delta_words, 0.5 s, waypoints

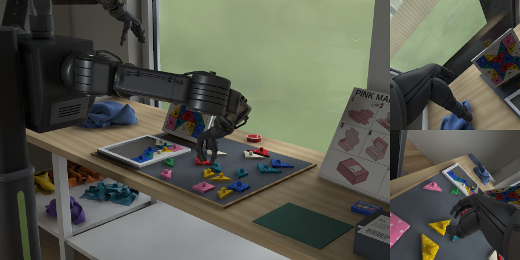R 38 563 1522, 0 100 1, -71 -1 71, 23, tips 12 22 104, 20 57 105, 6 57 105, -8 34 55, -18 33 50. L -227 260 1937, 0 100 0, -71 0 -71, 81, tips 13 10 103, 18 -89 104, 3 -90 105, -11 -90 102, -24 -88 86. Base. Camera 624, 0 29 96, 100 0 0

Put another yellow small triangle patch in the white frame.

R right 5 down 2 near 3 tipaway 0 close 1t500500500i500500500m500500500r500500500l500500500 L right 0 B500500500
